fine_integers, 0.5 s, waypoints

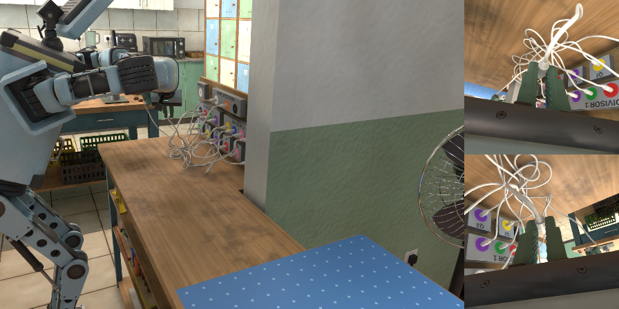R 486 -102 208, 22 53 -82, -92 39 0, 12. L 476 144 208, 21 -53 -82, 93 38 0, 12. Base. Camera 62 -1471 568, 43 83 -35, 89 -45 3
48569,-10240,20764,-14349,21607,4593,1156,47603,14433,20753,14522,21595,-4593,1159,0,0,0

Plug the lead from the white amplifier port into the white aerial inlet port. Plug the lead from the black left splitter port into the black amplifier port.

55273,-14387,23099,-7300,24350,2409,21,54744,14284,23125,7398,24408,-2360,19,9,1,0
